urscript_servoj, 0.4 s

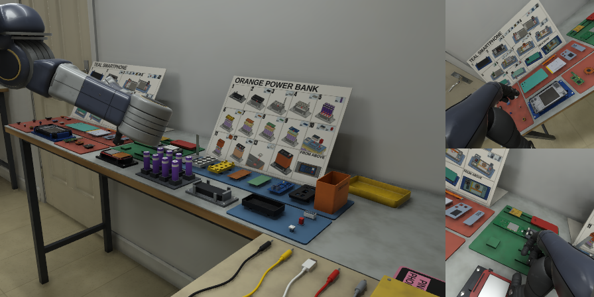R joints 58 68 -103 125 34 -64 81, 421 -93 49, 1 32 -95, 100 1 1, 21, tips 17 21 106, 17 71 107, 6 44 74, -10 40 66, -22 39 59. L joints -76 -67 146 125 93 -112 8, 267 392 236, 0 0 -100, -100 0 0, 96, tips 15 12 123, 21 -106 124, 4 -106 125, -13 -107 122, -28 -104 102. Torso joints 525. Base. Camera -256 -1059 385, 74 61 -29, 64 -76 3
servoj([1.0186, 1.1928, -1.7957, 2.1734, 0.5854, -1.1130, 1.4061]) # right
rq_move(198) # right
set_thumb([0.017, 0.021, 0.106]) # right
set_index([0.017, 0.071, 0.107]) # right
set_middle([0.006, 0.044, 0.074]) # right
set_ring([-0.010, 0.040, 0.066]) # right
set_little([-0.022, 0.039, 0.059]) # right
servoj([-1.3197, -1.1609, 2.5468, 2.1828, 1.6159, -1.9544, 0.1468]) # left
rq_move(0) # left
set_thumb([0.015, 0.012, 0.123]) # left
set_index([0.021, -0.106, 0.124]) # left
set_middle([0.004, -0.106, 0.125]) # left
set_ring([-0.013, -0.107, 0.122]) # left
set_little([-0.028, -0.104, 0.102]) # left
set_torso([0.525])
set_base([0.000, 0.000, 0.0000])

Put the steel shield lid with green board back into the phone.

servoj([0.5690, 1.2923, -1.6269, 1.7919, 0.6988, -1.2481, 1.3709]) # right
rq_move(207) # right
set_thumb([0.017, 0.022, 0.106]) # right
set_index([0.017, 0.069, 0.107]) # right
set_middle([0.007, 0.044, 0.074]) # right
set_little([-0.021, 0.039, 0.060]) # right
servoj([-1.3187, -1.1625, 2.5501, 2.1819, 1.6199, -1.9560, 0.1472]) # left
set_base([0.000, 0.000, -0.0002])
